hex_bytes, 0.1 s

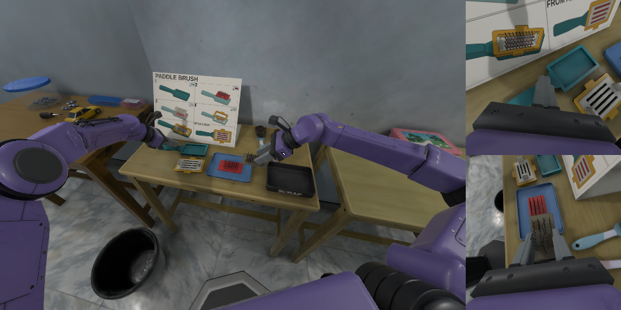R 101 426 408, -64 75 16, 23 -1 97, 37. L -269 478 539, 49 75 44, 65 1 -76, 0. Base. Head -12 46. Camera 511, 0 72 70, 100 0 0

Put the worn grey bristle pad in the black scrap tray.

7217C77487D981282EB62800800800800800800FFF800800800800800
